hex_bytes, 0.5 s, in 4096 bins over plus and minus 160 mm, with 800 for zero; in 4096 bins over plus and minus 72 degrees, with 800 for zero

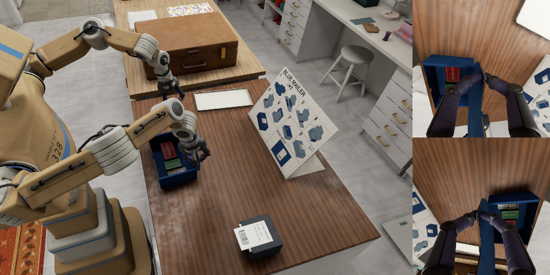R -25 820 624, 15 97 19, -98 17 -10, 0, tips 0 -10 146, 0 5 146. L -124 822 917, 23 97 -6, 84 -17 51, 0, tips 0 9 145, 0 -6 145. Base. Camera 1865, 0 75 67, 100 -1 0

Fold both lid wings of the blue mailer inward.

7F78C37E782D7EC957FFF8008008008008008007FB73E7E67D27EE6AEFFF800800800800800800800800800
